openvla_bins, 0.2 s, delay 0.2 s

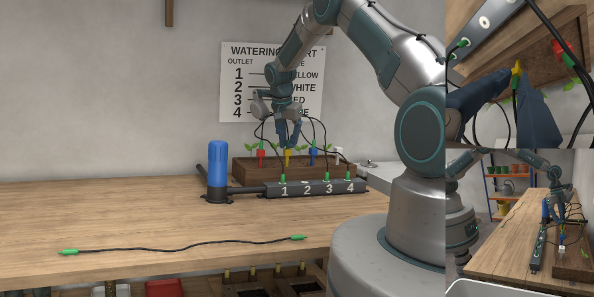R 207 -17 1302, 13 86 49, -81 -19 55, 17. Base. Camera 405, 3 -98 -22

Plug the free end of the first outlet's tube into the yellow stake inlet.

126 121 123 128 128 128 65 128 128 128
